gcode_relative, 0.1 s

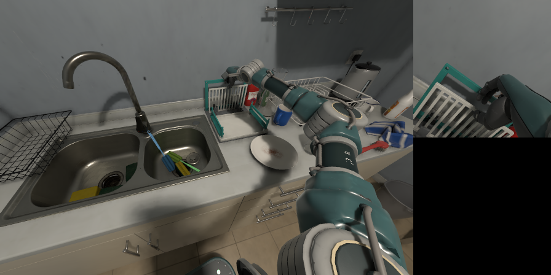R 749 -457 1034, 46 -8 -88, 87 -15 47, 18, tips 15 30 124, 23 63 125, 6 64 125, -10 40 66, -21 39 60. Base. Head -25 44. Camera 129 -40 1349, 65 -30 -70, -42 -91 0

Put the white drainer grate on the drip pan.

G91 G1 X0.1 Y-0.5 Z-3.9 A0.0 B0.0 C0.0 S15.5
M100 (thumb) 0.2 2.0 0.0
M100 (index) 0.0 -1.7 0.3
M100 (middle) 0.0 -2.1 0.0
